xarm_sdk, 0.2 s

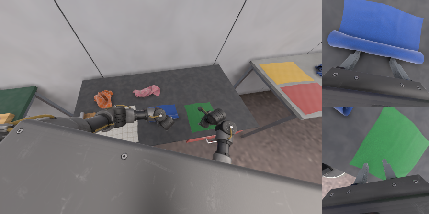R 479 -217 873, 24 10 -97, 90 -40 19, 40. L 444 60 816, 39 15 -91, 35 -94 0, 85. Base. Head 12 60. Camera 115 14 1623, 49 10 -87, 21 -98 0
right.set_servo_cartesian([479.5, -217.0, 873.1, 169.1, -10.7, 68.1])
right.set_gripper_position(311)
left.set_servo_cartesian([444.2, 60.4, 815.7, -179.8, -25.0, 20.3])
left.set_gripper_position(659)
base.move(0.0, 0.0, 0.0)
head.move(12.0, 60.0)

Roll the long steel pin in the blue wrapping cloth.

right.set_servo_cartesian([479.7, -217.2, 873.0, 169.1, -10.7, 68.1])
left.set_servo_cartesian([442.8, 59.6, 817.9, -179.8, -26.3, 20.3])
